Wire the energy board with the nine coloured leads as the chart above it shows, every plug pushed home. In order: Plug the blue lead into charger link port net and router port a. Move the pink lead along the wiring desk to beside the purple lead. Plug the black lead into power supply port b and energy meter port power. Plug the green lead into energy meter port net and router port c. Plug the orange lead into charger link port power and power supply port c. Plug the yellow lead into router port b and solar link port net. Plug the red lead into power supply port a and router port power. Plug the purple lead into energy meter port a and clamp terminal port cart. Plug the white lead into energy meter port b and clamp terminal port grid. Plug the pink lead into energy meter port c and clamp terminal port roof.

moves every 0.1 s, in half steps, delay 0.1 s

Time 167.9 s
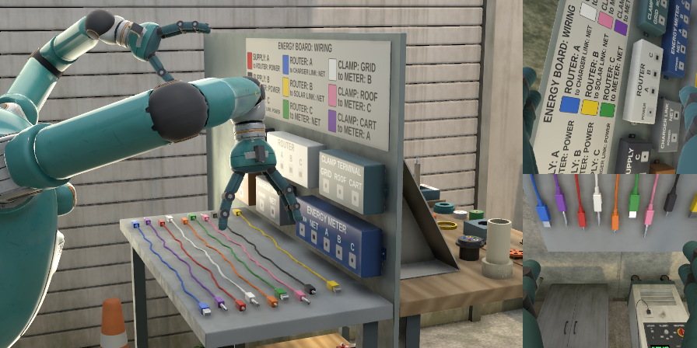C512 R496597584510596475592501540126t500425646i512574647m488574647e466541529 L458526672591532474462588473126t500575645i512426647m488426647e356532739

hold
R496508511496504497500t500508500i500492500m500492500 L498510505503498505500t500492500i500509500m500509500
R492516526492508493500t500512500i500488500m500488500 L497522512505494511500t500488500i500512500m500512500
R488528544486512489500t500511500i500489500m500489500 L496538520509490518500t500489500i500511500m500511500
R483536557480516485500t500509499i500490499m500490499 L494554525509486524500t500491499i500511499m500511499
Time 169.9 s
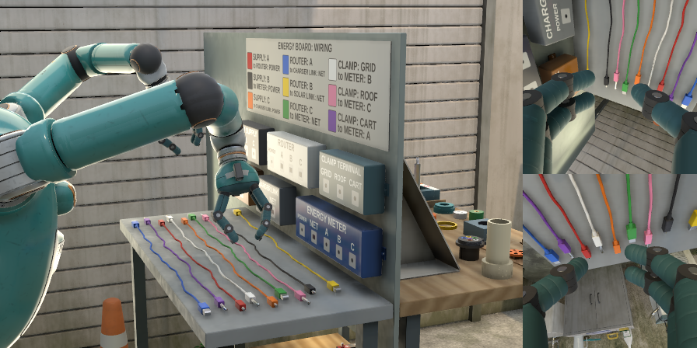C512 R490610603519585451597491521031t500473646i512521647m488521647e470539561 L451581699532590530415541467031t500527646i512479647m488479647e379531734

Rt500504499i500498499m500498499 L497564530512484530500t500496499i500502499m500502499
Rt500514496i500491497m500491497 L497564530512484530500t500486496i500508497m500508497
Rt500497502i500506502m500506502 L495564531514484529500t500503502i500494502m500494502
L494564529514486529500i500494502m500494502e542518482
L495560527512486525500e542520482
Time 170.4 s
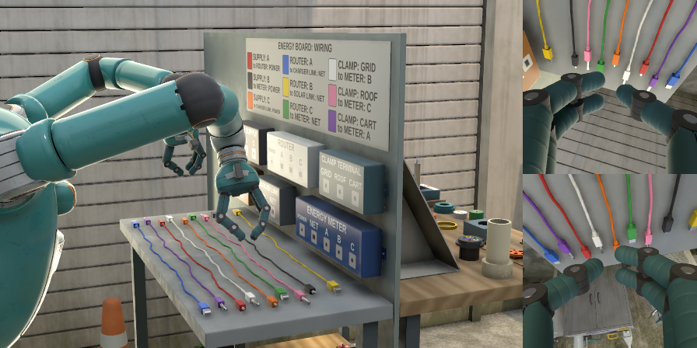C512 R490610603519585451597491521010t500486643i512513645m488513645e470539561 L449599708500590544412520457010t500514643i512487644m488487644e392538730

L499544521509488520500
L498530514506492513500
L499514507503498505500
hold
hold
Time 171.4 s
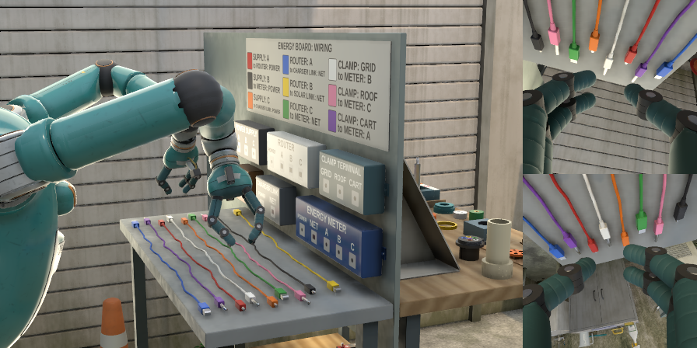C512 R485611597521582447597486518026t500478645i512520647m488520647e469537557 L440610714481582554415514449026t500522645i512479647m488479647e396539728

R443514423492512484500e490480469 L412516502519488493500e477484507
R454526436494510487500 L431528500513490496500e488500508
R463538451494508492500 L449540500508494498500
R475550472 L469548499
R482558482500502500500 L479556499
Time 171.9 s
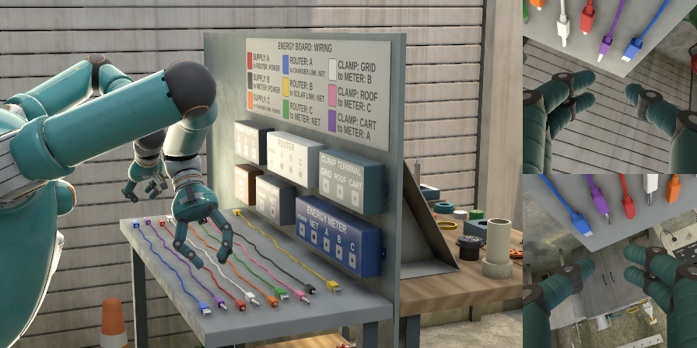C512 R471616578527574439596473510026t500478645i512521647m488521647e468534551 L419616715481575564421527445026t500522645i512479647m488479647e391537731

R488546488 L486544498
R490532494 L490528498
L496514500
R500504500
hold
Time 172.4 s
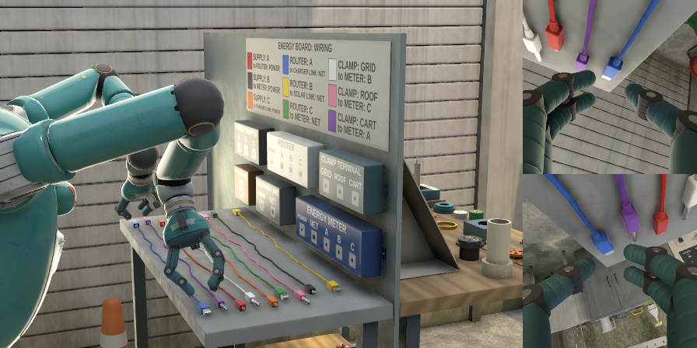C512 R468626575527574438596473509026t500478645i512521647m488521647e471541552 L416626714480575564421526444026t500522645i512479647m488479647e394543731

hold
R496504495i500499500m500499500 L498504505502498499500
R493508490500502500500t500505499i500496499m500496499 L495512513
R498514486t500502500i500499500m500499500 L494520516
R502518486t500506498i500495498m500495498 L494524516
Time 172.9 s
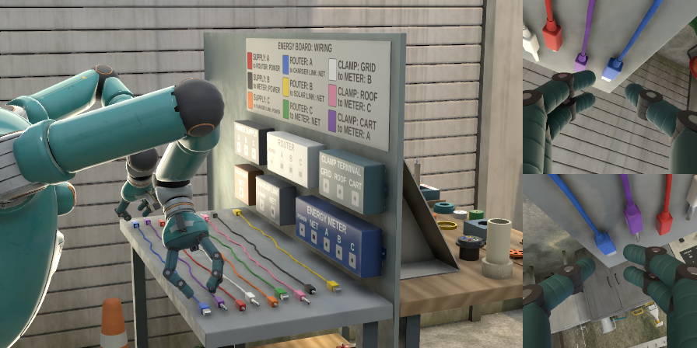C512 R467627574526574438596473509024t500479645i512520647m488520647e471542552 L415628716480574564422527444026t500522645i512479647m488479647e394544732

R504524489t500499500i500501500m500501500 L497524512
R503526492t500499501 L499522507
R502520495i500502501m500502501 L499516503
R501514497t500499501 L498510501
L501510502t500501501
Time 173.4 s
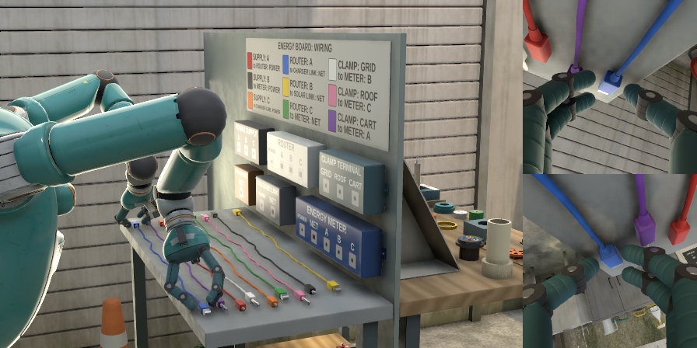C512 R468633571526574438596473508020t500482645i512519646m488519646e472545551 L414633718480574564422527444025t500521644i512479647m488479647e393547733

Rt500496502
Rt500494502 Lt500504502
Rt500493503 Lt500505503
Lt500501502i500504500m500504500
R507506501t500492503 L505506502t500499502i500505500m500505500
R510506502t500498502i500496500m500496500 L506504504t500498501i500505500m500505500
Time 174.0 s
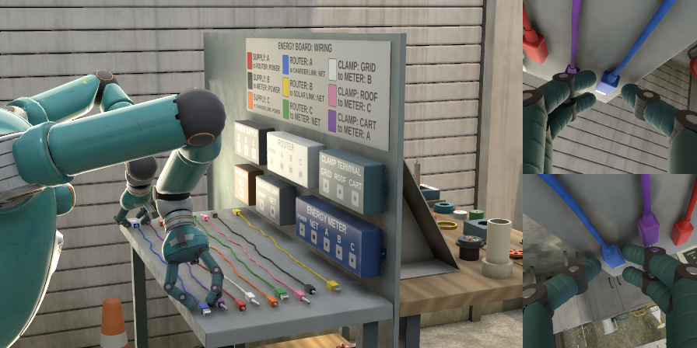C512 R467633571526574438596474508019t500483644i512519647m488519647e472545551 L414633718479574564421526444021t500519644i512481647m488481647e394547733

R510506502t500502501i500495500m500495500 L506504504t500497501i500505500m500505500
Ri500495500m500495500 Lt500497501i500505500m500505500
Rt500503501i500495500m500495500 Lt500497501i500505500m500505500
Rt500500501i500495500m500495500 Lt500501501i500501500m500505500
Rt500497501i500500499m500495500 Lt500502500m500505500
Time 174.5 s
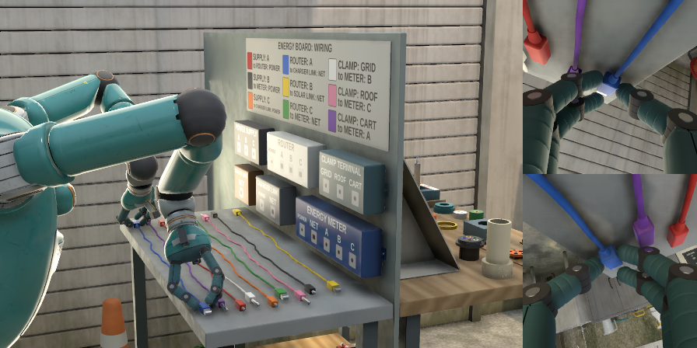C512 R468633571526574438596474508011t500486645i512514647m488513647e472545551 L414633718479574564422527444010t500514645i512486647m488488647e394547733

Ri500501500m500495500 Lm500505500
Rm500495500 Lm500505500
Rm500495500 Lt500494498i500506498m500505498
Rt500505499i500494498m500495498 Lt500480491i500517493m500514493
Rt500519491i500482493m500485492 Lt500468481i500527486m500524485
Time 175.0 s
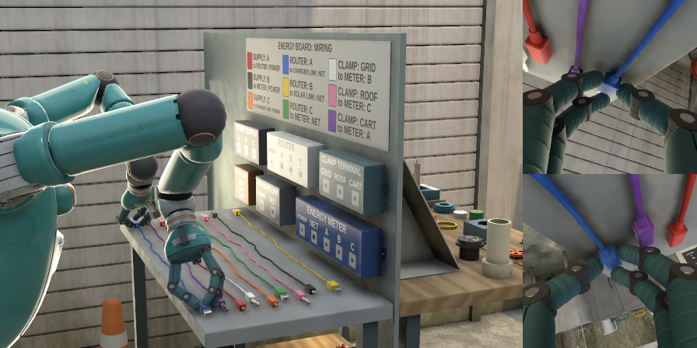C512 R469633571526574438596473508010t500485645i512515647m488508647e472545551 L414633718480574564422527444007t500514645i512487647m488494646e393547733

Rt500531481i500473486m500475485 Lt500466477i500530483m500524485
Rt500533478i500472484m500475484 Lt500470479i500533482
Rt500530480i500469483m500482489 Lt500472481m500514491
Rt500528482m500486492 Lt500473482i500535481
L500502500500498500500
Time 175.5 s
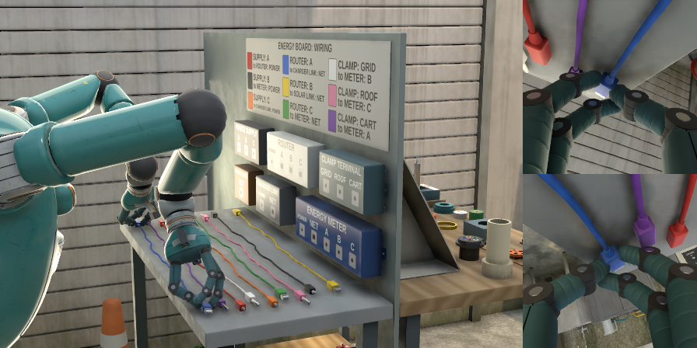C512 R469633571526574438596473508000t500491642i512515646m488494640e472545551 L414634718480574564422527444000t500508642i512485647m488505640e393547733

Ri500467482
hold
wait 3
R500498500 L501496502
R501492502 L500490500
R499478503500496500500t500525485i500468483m500488492 L500476496500506500500t500475485i500534481m500512493e493478499
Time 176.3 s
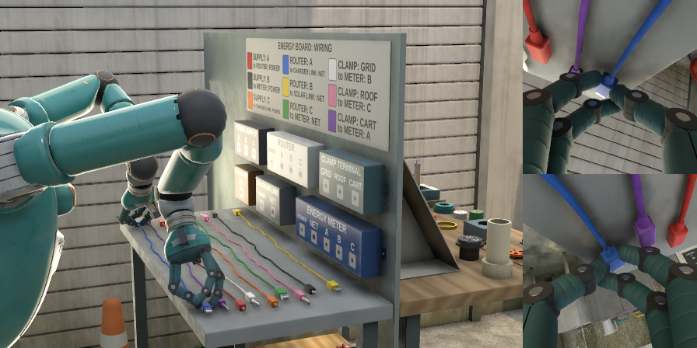C512 R469633571526574438596473508000t500491642i512515647m488494640e472545550 L414633718479574564422527443000t500508642i512485647m488505640e393547733

R494462507500490500500t500520489i500472486m500492495 L500464491499512498500t500480490i500530485m500508496
R489446514500482500500t500515493i500477489m500496498 L500450482499520498500t500486494i500526488m500504498
R486434522500474500500t500510496i500481492m500501500e482450504 L504440476499528498500t500491497i500521491m500501500e492482502
R492428530498470501500t500510496i500482492e488466503 L515440475499532498500m500501500e484462494
R501428539498466501500e478450506 L529450477498534496500t500489495i500520491m500501500e490458489
